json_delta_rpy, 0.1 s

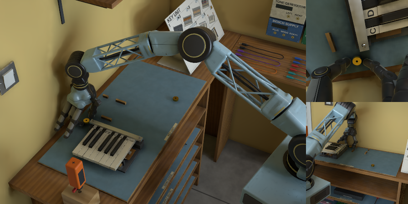R 891 274 34, 0 0 -100, 3 100 0, 34, tips 0 -30 176, 30 125 157, 0 27 178, -30 125 157. Camera -124 1021 1223, 49 -57 -67, -76 -65 0

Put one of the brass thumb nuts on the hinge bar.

{"arm": {"grip": 0.21, "thumb": {"thumb_x": 0.0, "thumb_y": 1.5, "thumb_z": 0.1}, "middle": {"middle_x": 0.0, "middle_y": -2.5, "middle_z": 0.5}}}
